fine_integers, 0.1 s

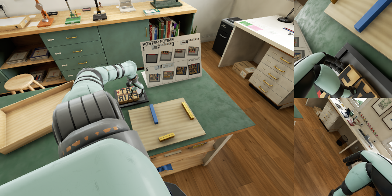R 413 -223 1062, 0 0 -100, 100 0 0, 81, tips 13 -10 103, 18 89 104, 3 90 105. L 267 666 830, -39 9 -92, -89 21 40, 42, tips 13 -12 105, 18 -67 106, 4 -67 105. Base. Head 61 46. Camera 49 73 1475, 30 61 -73, 88 -48 -3
41300,-22319,106182,22214,22213,-33,8060,1259,-1033,10330,1784,8897,10429,338,8961,10529,26702,66583,82961,17755,-22327,-4668,4230,1265,-1214,10456,1809,-6696,10573,350,-6712,10545,0,0,0,10704,8057

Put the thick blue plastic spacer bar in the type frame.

41322,-22346,106166,22221,22220,-9,8060,1258,-1031,10331,1785,8896,10429,337,8961,10529,26505,66604,83262,17746,-22328,-4664,4222,1249,-1168,10456,1805,-6696,10573,345,-6646,10571,-3,3,-3,10698,8058
